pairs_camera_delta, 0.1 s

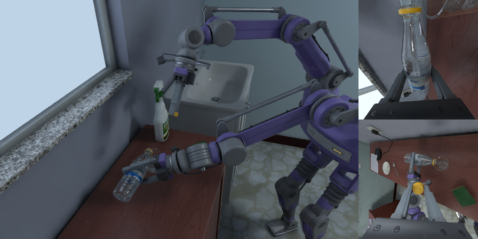R -19 -25 843, -24 97 4, 20 0 98, 30. L -159 187 852, -93 31 19, 36 80 47, 55. Camera 728, -2 -83 -56

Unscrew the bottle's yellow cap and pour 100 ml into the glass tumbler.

R: position x=+0 y=+0 z=+0 grip=-30 | L: position x=+0 y=-1 z=+0 rotation rx=+0.0 ry=+0.0 rz=+0.0 grip=-6
